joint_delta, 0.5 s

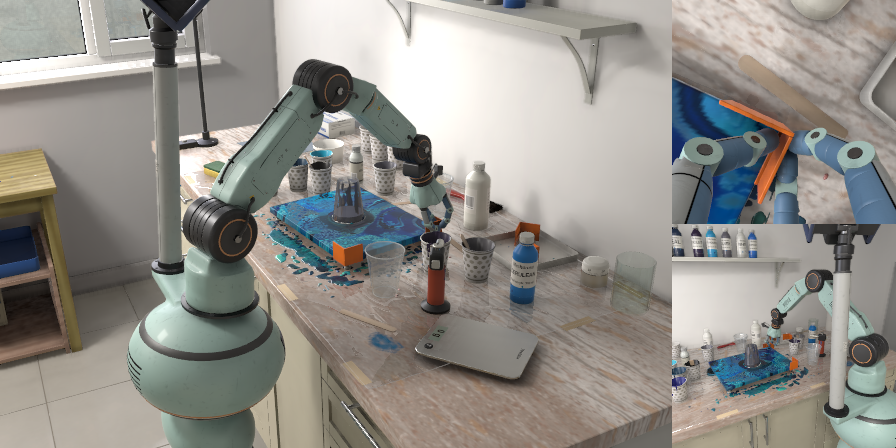R joints -13 38 90 -8 26 107, 626 139 970, 37 4 -93, 6 -100 -2, 7, tips 0 -13 145, 9 7 146, -8 7 145. Torso joints 311. Base. Camera -422 -1382 1800, 40 82 -41, 89 -45 -2

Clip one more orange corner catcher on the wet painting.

R501482502510513491518t500492501i509504501m490504501 B500500500
